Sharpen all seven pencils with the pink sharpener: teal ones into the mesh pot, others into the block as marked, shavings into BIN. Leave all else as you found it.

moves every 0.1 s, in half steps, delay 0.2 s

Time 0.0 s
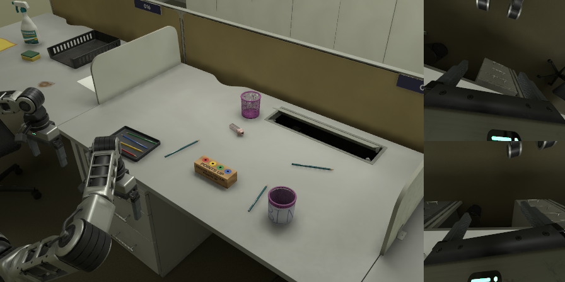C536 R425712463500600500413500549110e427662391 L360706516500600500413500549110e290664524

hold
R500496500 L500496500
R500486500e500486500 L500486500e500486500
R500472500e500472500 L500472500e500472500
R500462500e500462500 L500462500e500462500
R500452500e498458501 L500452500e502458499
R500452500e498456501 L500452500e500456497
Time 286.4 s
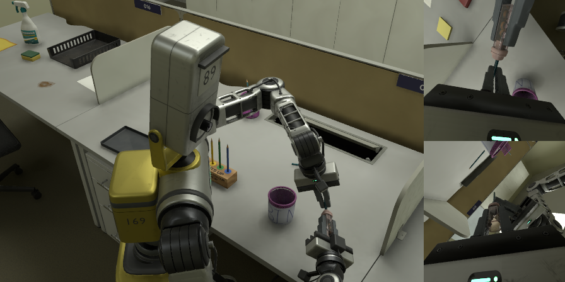C536 R566714452516500599409461515021e493741379 L569715466534594494407534515005e536666540

R500500500481500389500e500502510
R500500500481500389500
R501500502481500389500
R501500502481500389500
R502500503481500389500
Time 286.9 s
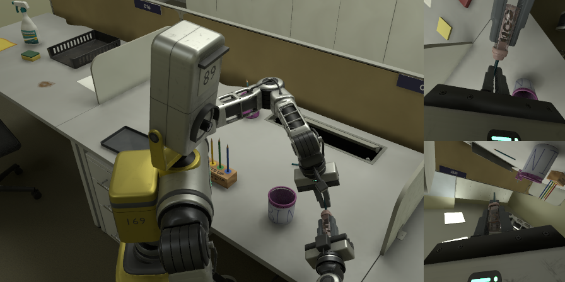C536 R566715452516500599423563513021e493741380 L569715466534594494407534515005e536666540

R502500506481500393500
R500500507485500413500
R500500507489500439500
R500500507494500467500
hold
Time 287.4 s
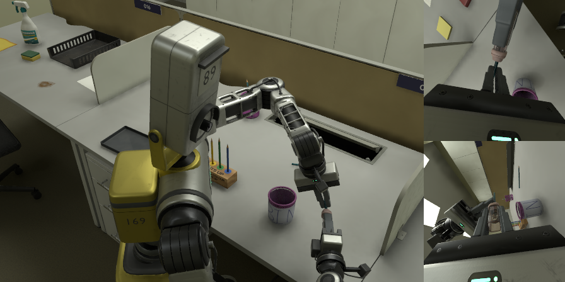C536 R567715453516500599505600499021e493741381 L569715466534594495407534515005e536666540

hold
R501500504504500524500
R501500504510500552500e499502508
R501500504515500580500
R500500503517500601500
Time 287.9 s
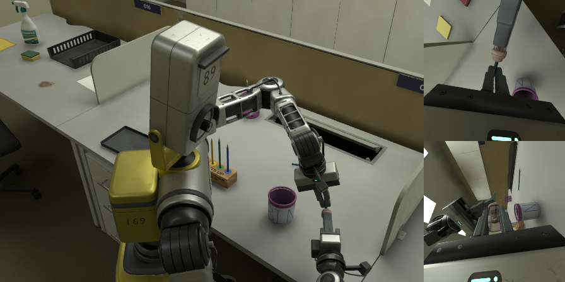C536 R567715453516500599503600500021e493741381 L569715467534594495407534515005e536666540

R500500503519500611500
R500500503519500614500
R499500506519500614500
R501500504519500614500e499502506
R500500503519500614500
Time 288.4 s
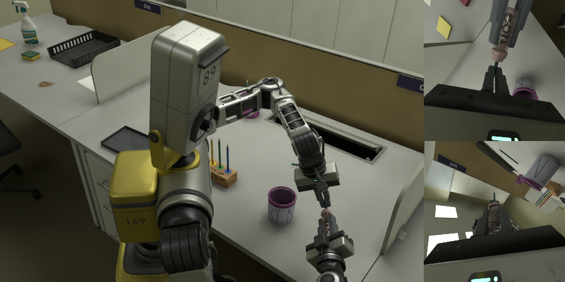C536 R567715453516500599420558513021e493741381 L569715467534594495407534515005e536666540

R500500503521500613500
R498500504521500613500
R499500506519500614500
R501500504519500614500
R500498503520500615500
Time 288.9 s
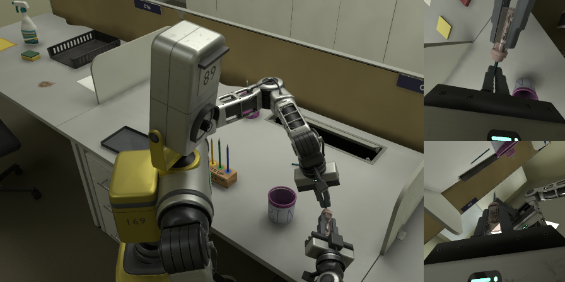C536 R567715453516500599411457515021e493741381 L569715467534594495407534515005e536666540

R500500503520500615500e499500506
R500500503521500613500
R501500504521500613500
R501500504519500614500
R500498503519500614500
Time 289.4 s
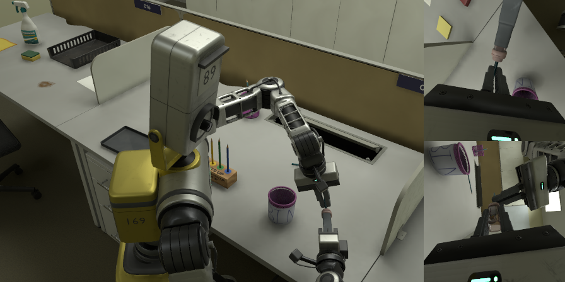C536 R567714453516500599496400501021e493741381 L569715467534594495407534515005e536665540

R500498503521500613500
R501500504521500613500e501502504
R501500504520500615500
R501500504520500615500
R500500503521500613500
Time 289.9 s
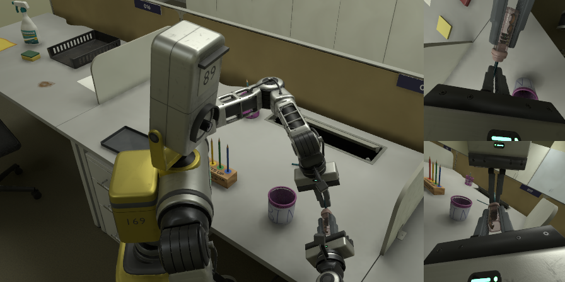C536 R567714453516500599585449486021e494741380 L569715467534594495407534515005e536666540

R500500503521500613500
R501500504518500609500
R501500504514500590500e502500503
R500500503510500559500
R500500500500500500500
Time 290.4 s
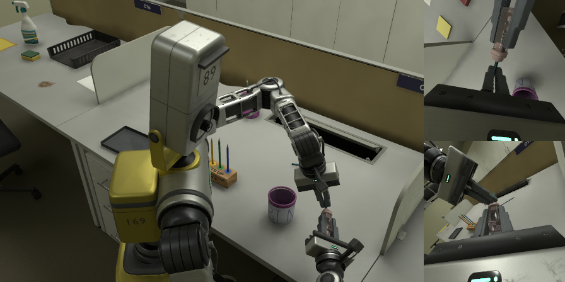C536 R567714453516500599587548486021e494741378 L569715467534594495407534515005e536666540

R498500497490500441500
R498500494483500407500
R498500494480500392500
R499500496481500386500
R499500498481500386500
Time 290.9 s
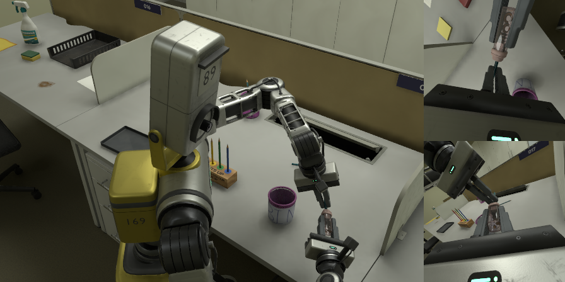C536 R566714452516500599598513484021e494741378 L569715466534594494407534515005e536666540

R500500500480500385500
R500500500480500385500e498502511
R500500500480500385500
R498502501480500385500
R500502500480500385500
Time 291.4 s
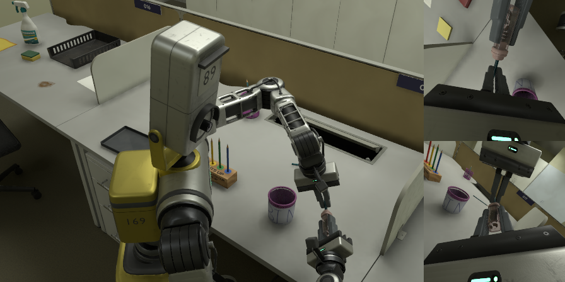C536 R566714452516500599555417491021e493741379 L569715466534594494407534515005e536666540

R500500500478500386500
R500500500478500386500
R500500500480500385500
R500500500480500385500
R500500500480500385500e500502510
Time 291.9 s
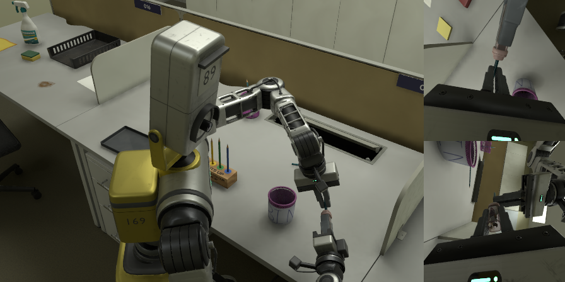C536 R566715452516500599450414508021e493741380 L569715466534594494407534515005e536666540

R500500500480500385500
R501500502481500386500
R502500499478500386500
R502500499478500386500
R500500500480500385500
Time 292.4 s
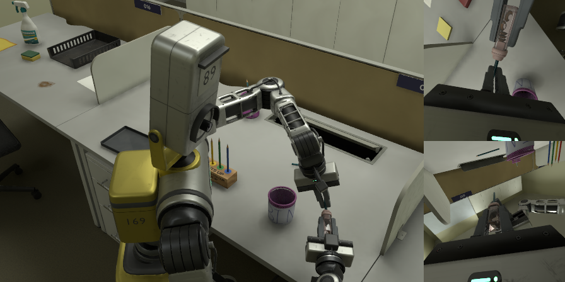C536 R566715452516500599402507516021e492742381 L569715466534594494407534515005e536666540

R501500502480500385500
R501500504480500385500e500502510
R502500506481500386500
R502500506482500398500
R500500507485500420500
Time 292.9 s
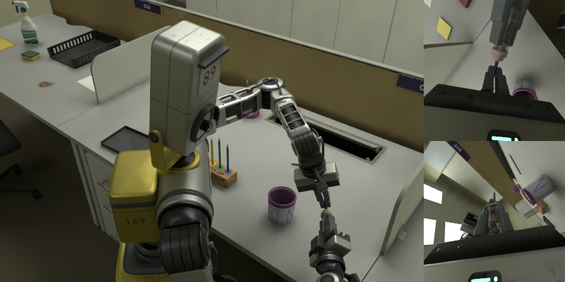C536 R567715453516500599464593506021e493742382 L569715466534594494407534515005e536666540

R500500507497500485500
R499500506509500555500
R501500504518500595500
R500500503519500611500e497502507
R500500503521500617500
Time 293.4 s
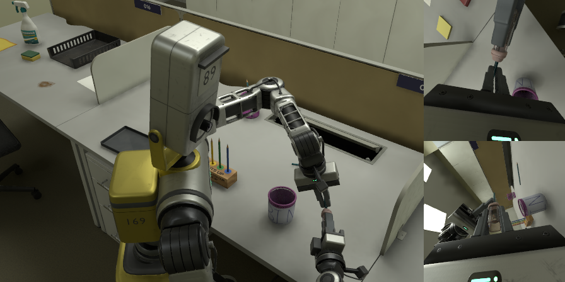C536 R567714453516500599478598504021e493742382 L569715467534594495407534515005e536666540

R499500506521500617500
R499500506520500618500
R500500503520500618500
R500500503521500617500
R498500504521500617500e499502506
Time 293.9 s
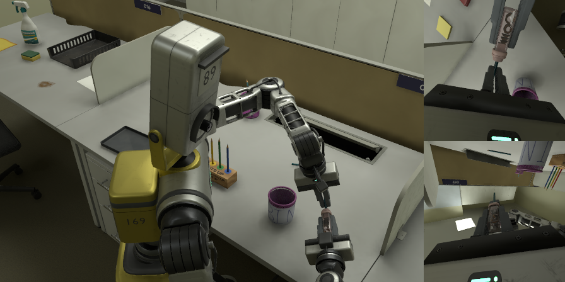C536 R567715453516500599404524516021e493742383 L569715467534594495407534515005e536666540

R499500506520500618500
R501500504520500618500
R500500503522500619500
R500500503522500619500
R499500506521500617500e499500506
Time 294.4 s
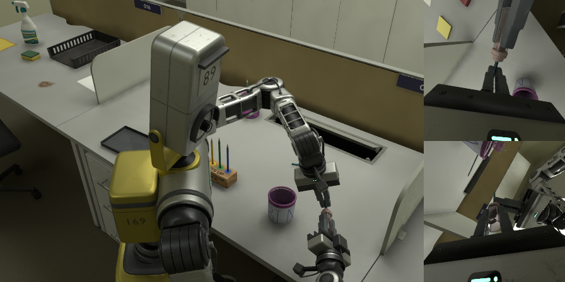C536 R567715453516500599437423511021e493742382 L569715467534594495407534515005e536666540

R501500504520500618500
R500500503520500618500
R500500503521500617500
R501500504521500617500e500500507
R501500504521500617500
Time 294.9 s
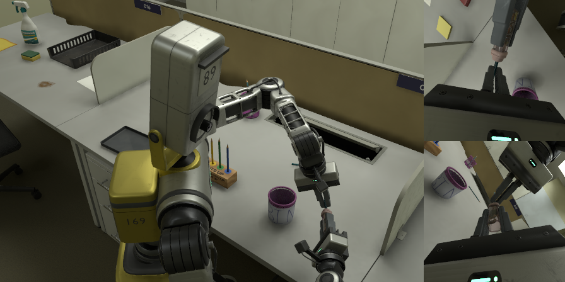C536 R567714453516500599540409494021e493742382 L569715467534594495407534515005e536666540

R501500504520500618500
R500500503521500620500
R500500503521500617500
R501500504520500615500e499502506
R501500504519500607500
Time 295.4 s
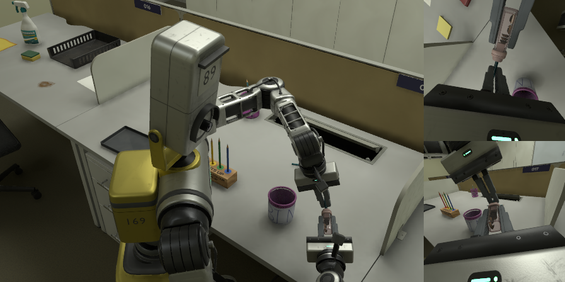C536 R567714453516500599599497484021e493741382 L569715467534594495407534515005e536666540

R501500504517500591500
R500500503509500555500
hold
R501500504501500504500
hold
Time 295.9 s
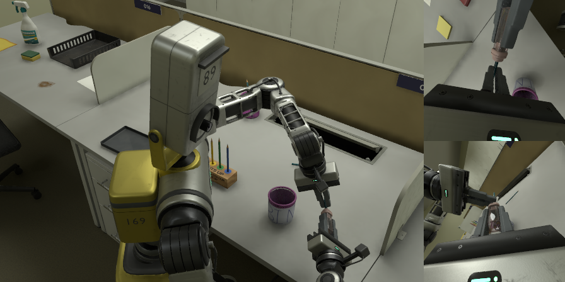C536 R567714453516500599574566488021e493742382 L569715467534594495407534515005e536666540

R500500503499500496500
R497500500495500465500
R498500497488500430500
R498500494484500404500
R498500494482500391500
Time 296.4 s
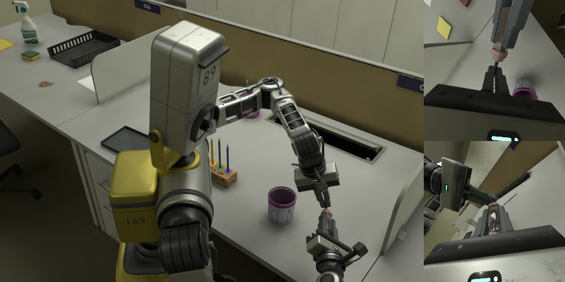C536 R567714453516500599585551486021e493742382 L569715466534594495407534515005e536666540

R498500497481500386500e496502505
R500500500480500385500
R500500500480500385500
R500500500480500385500
R500500500480500385500
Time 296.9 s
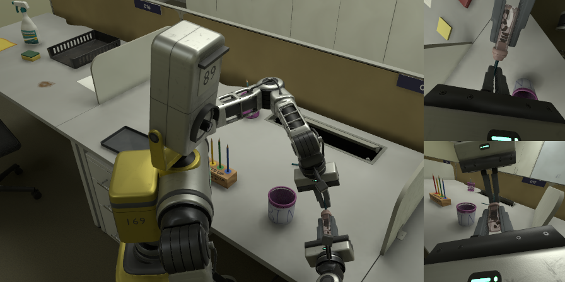C536 R566714452516500599585449486021e492742382 L569715466534594494407534515005e536666540

R500500500480500385500
R500502500480500385500
R500502500480500385500e497502507
R500500500479500387500
R500500500479500387500
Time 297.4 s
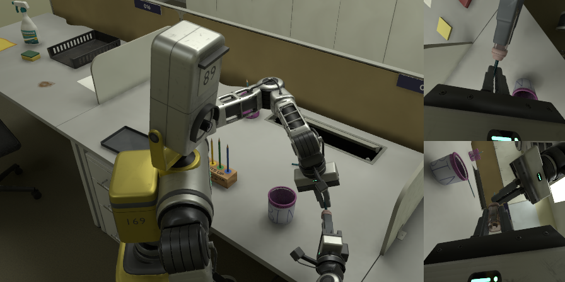C536 R566715452516500599491400501021e493742382 L569715466534594494407534515005e536666540

R500500500480500385500
R500500500480500385500
R500502500480500385500
R502500499480500385500e497502507
R502500499480500385500
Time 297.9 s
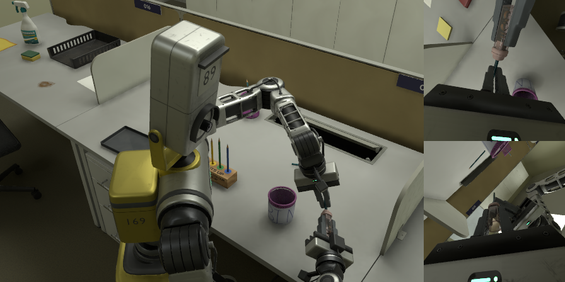C536 R566715452516500599408463515021e493742382 L569715466534594494407534515005e536666540

R501500502480500385500
R501500502480500385500
R500500500480500385500
R500500503481500386500
R500500507479500387500
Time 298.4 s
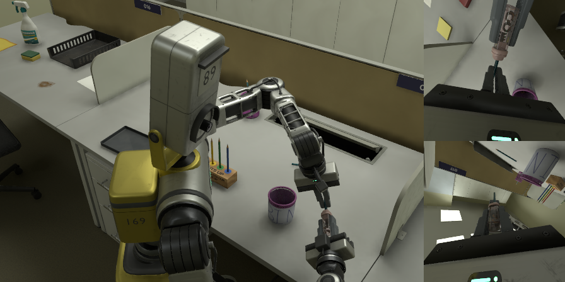C536 R567715452516500599428568512021e493742383 L569715466534594494407534515005e536666540

R501500509481500396500e501502512
R502500506486500417500
R502500506498500472500
R501500504506500530500
R501500504513500574500
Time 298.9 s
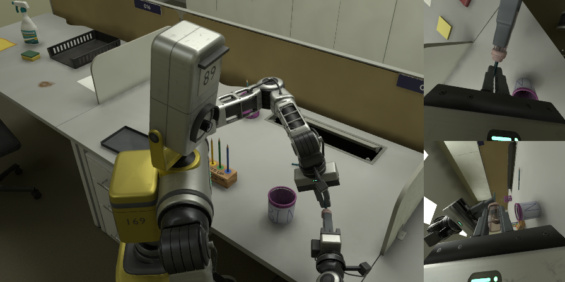C536 R567715453516500599508600499021e493742384 L569715467534594495407534515005e536666540

R498500504518500602500
R498500504521500613500
R501500504519500614500
R501500504519500614500e500500507
R500500503519500614500
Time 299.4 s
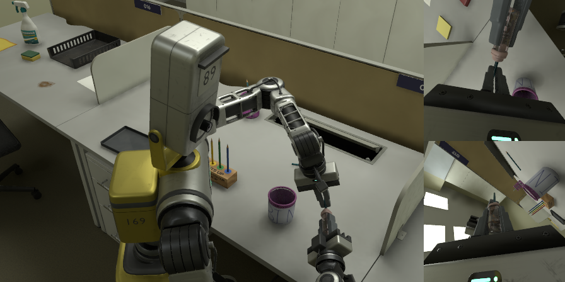C536 R567715453516500599434574511021e493742384 L569715467534594495407534515005e536666540

R498500504521500613500
R500500503521500613500
R501500504520500615500
R501500504520500615500e502502506
R498500504521500613500
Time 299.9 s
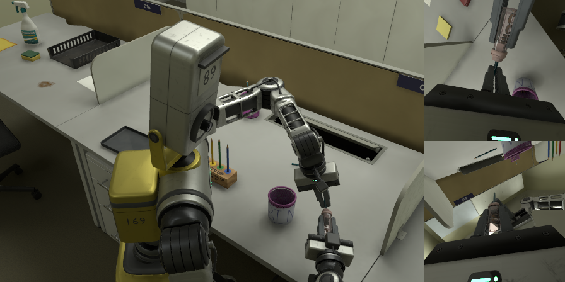C536 R567715453516500599404477516021e492742384 L569715467534594495407534515005e536666540

R498500504521500613500
R500498503519500614500
R501498504519500614500
R501500504521500613500e500500510
R499500506522500614500
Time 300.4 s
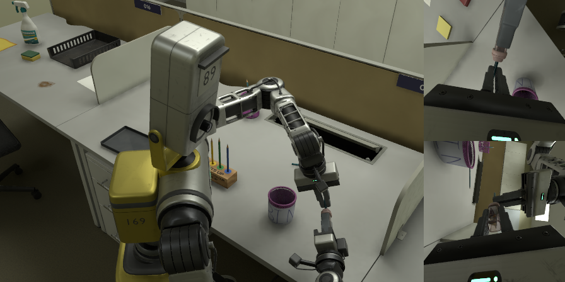C536 R567714453516501599475403505021e493742384 L569715467534594495407534515005e536666540

R500500503520500615500
R500500503519500614500
R501500504521500613500
R501500504521500613500e500502510
R501500504521500613500
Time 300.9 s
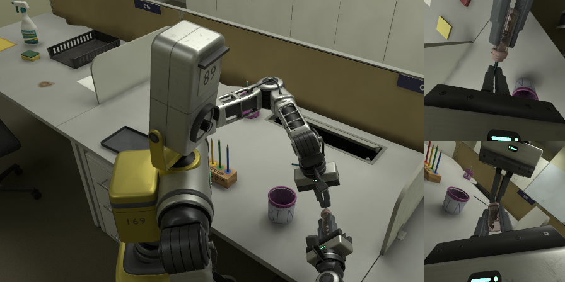C536 R567714453516500599572432488021e493742385 L569715467534594495407534515005e536666540

R501500504519500614500
R500500503520500615500
R500500503519500611500
R501500504516500589500
R501500504511500558500e500500510
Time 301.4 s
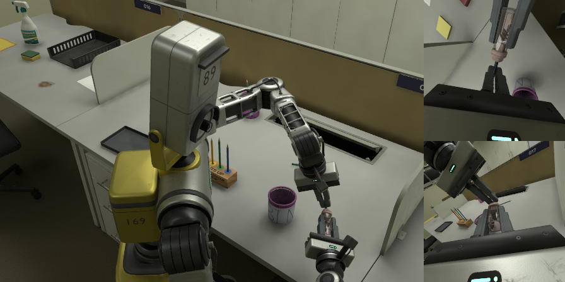C536 R567714453516500599594532485021e493742385 L569715467533594495407534515005e536666540

R500500500500500500500
R498500497489500442500
R498500494483500407500
R498500494482500391500
R499500496481500386500
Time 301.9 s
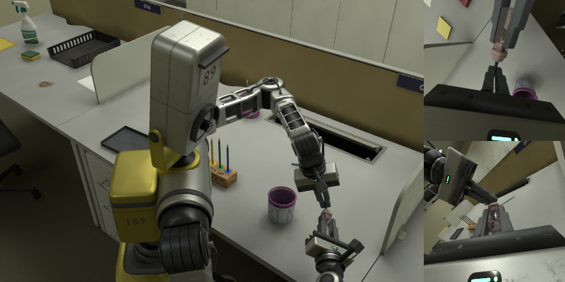C536 R566714453516500599593534485021e492742385 L569715466534594494407534515005e536666540

R499500498481500386500e500502503
R500500500480500385500
R500500500480500385500
R500500500478500386500
R500502500478500386500
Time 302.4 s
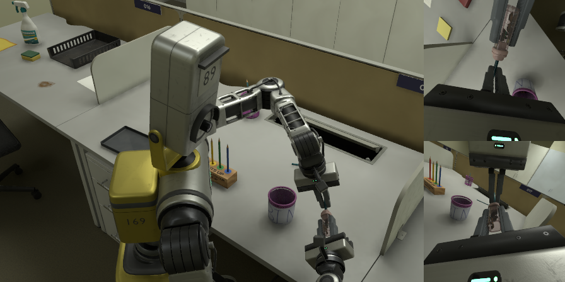C536 R566714452516500599571431488021e492742385 L569715466534594494407534515005e536666540

R500502500480500385500e498500504
R500500500480500385500
R500500500478500386500
R500500500478500386500
R500500500480500385500
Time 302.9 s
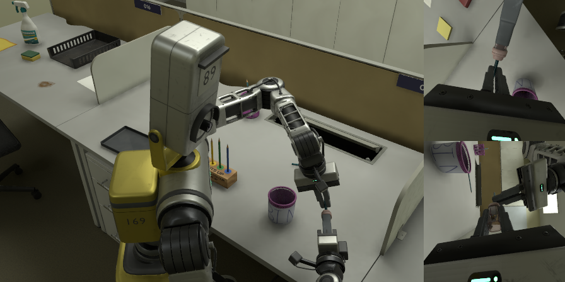C536 R566715452516500599470405505021e492742385 L569715466534594494407534515005e536666540

R500500500480500385500e499500506
R500502500480500385500
R500502500480500385500
R500500500478500386500
R500500500478500386500
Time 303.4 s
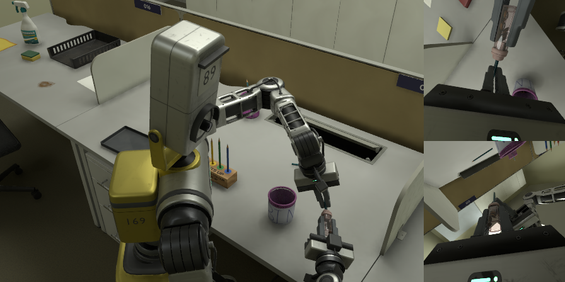C536 R566715452517500599402486516021e492742384 L569715466533594494407534515005e536666540

R500500500480500385500e501500504
R500500500481500386500
R502500503481500386500
R502500506479500387500
R501500509481500396500
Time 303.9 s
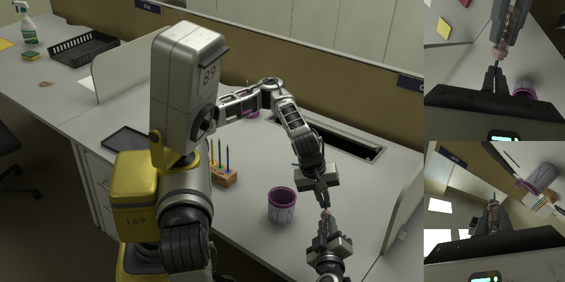C536 R566715452517500599444582510021e492742384 L569715466533594494407534515005e536666540

R500500507485500413500
R499500506490500448500
R499500506
hold
hold
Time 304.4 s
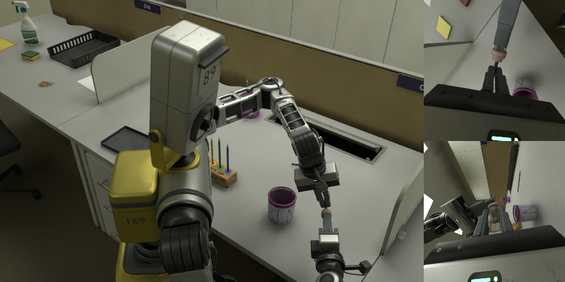C536 R567715453516500599515599497021e493742384 L569715467534594495407534515005e536666540

R501500504504500524500e500502510
R501500504510500552500
R501500504515500580500
R499500506518500602500
R498500504519500611500
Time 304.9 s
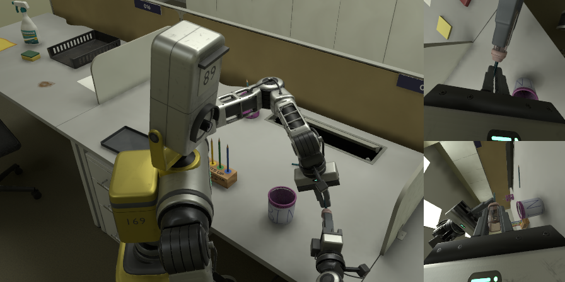C536 R567715453516500599489599502021e493742385 L569715467534594495407534515005e536666540

R498500504521500613500e499502508
R499500506519500614500
R501500504519500614500
R501500504521500613500
R498500504521500613500
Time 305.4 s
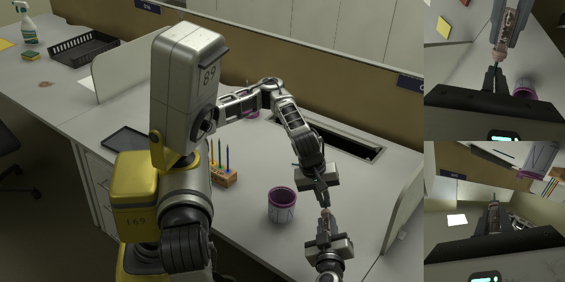C536 R567715453517500599410540515021e492742385 L569715467534594495407534515005e536666540

R498500504519500614500e498500511
R499500506520500615500
R501500504522500614500
R500500503521500613500
R500500503519500614500
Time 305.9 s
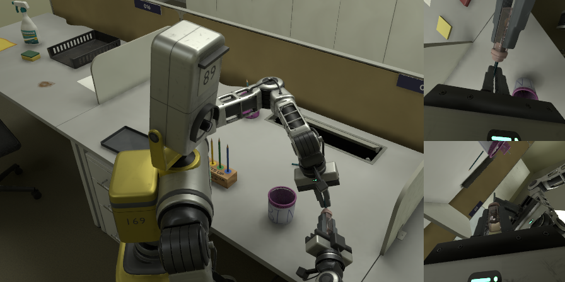C536 R566715453517500599423438513021e492742386 L569715467534594495407534515005e536666540

R499500506519500614500
R499500506521500613500
R498500504522500614500e499502513
R500500503520500615500
R501500504519500614500
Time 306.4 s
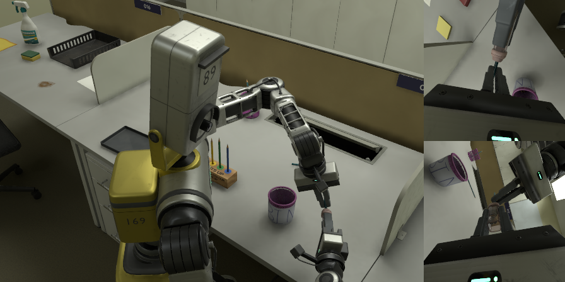C536 R566715453517500599516401497021e492742386 L569715467533594495407534515005e536666540

R501500504521500613500
R501500504521500613500
R501500504521500613500e499500513
R501500504520500615500
R499500506520500615500
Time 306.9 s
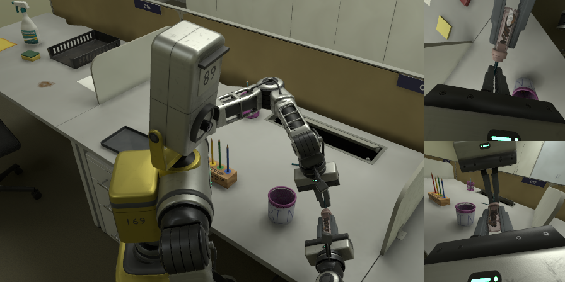C536 R567714453516500599593468485021e492743387 L569715467534594495407534515005e536666540

R500500503518500609500
R500500503516500589500
R501500504512500565500 L500500497
R501500504506500537500 L502500506
L503500518
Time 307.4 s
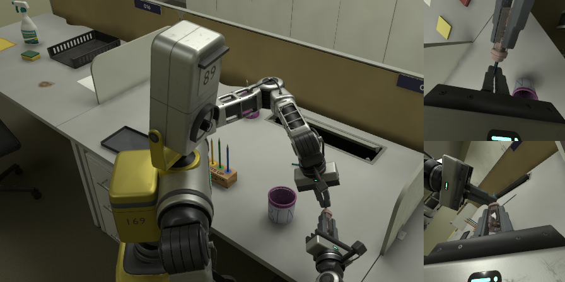C536 R567714453516500599580558487021e492743389 L569715467534594495407534515005e536666540

R498500501 L508498539
L508500550
L505500543
L504500527
L502500513
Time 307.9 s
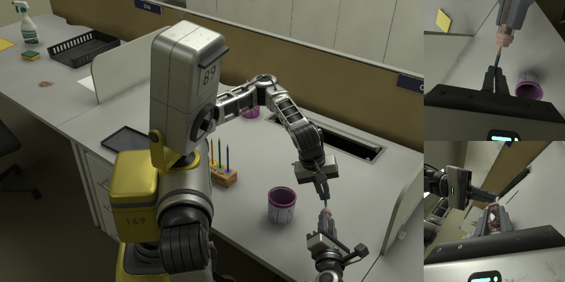C536 R567714454516500599574567488021e492743389 L570715475534594494407534515005e532666547

hold
hold
hold
R500500500498500487500e500502507 L499500516502506499500
R500502500495500469500 L495500538502512499500
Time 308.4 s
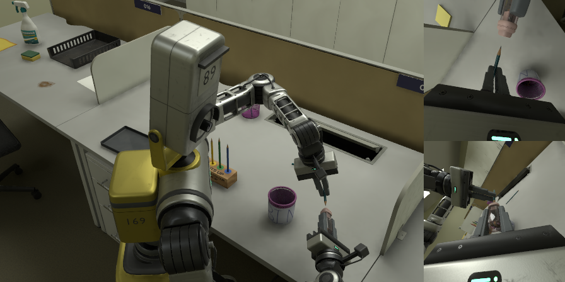C536 R567714454516500599573567488021e492743389 L571715478534594494407534515005e530667550

R501502502490500444500 L489498571503522500500
R501504502486500422500 L486498598507530500500e422496577
R500504503484498408500 L483498612512534499500
R498504501484500404500 L482498618517536500500
R500504500483500402500 L483500622526536502500
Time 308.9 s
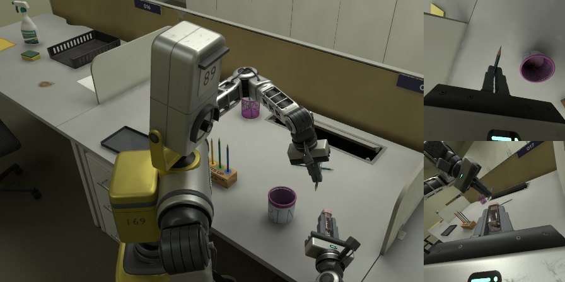C536 R567715454516500599596522484021e492743389 L568715495533594491412534534005e519667562

R500504500483500402500 L483500625531536503500
R503504500484500404500e500498503 L483498625535538505500
R501504502484500404500 L483498625539540507500
R500504500483500402500 L482498628544544513500
R500506500483500402500 L480498629547546518500
